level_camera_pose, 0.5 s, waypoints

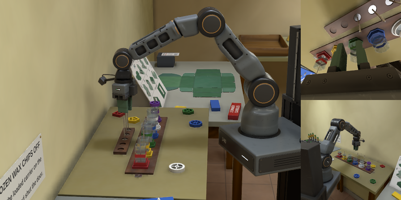R -112 610 1768, 0 100 -1, 38 1 93, 22. Base. Camera 758, -1 31 95, 100 3 0
R472652692500600499538501593022 B500500500

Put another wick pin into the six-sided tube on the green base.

R470655699500600500539500592022
